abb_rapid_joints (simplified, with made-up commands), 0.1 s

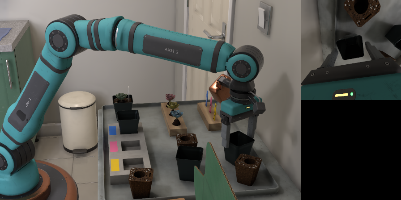R joints 33 28 68 0 83 -146, 792 -480 78, 0 0 -100, -92 -39 0, 85. Camera 395 -1440 651, 14 90 -41, 99 -15 -1
MoveAbsJ [33.3,28.1,68.3,0.1,83.3,-146.4], v10, fine, tool0;
g_MoveTo 85.4;

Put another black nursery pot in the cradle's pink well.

g_MoveTo 68.4;
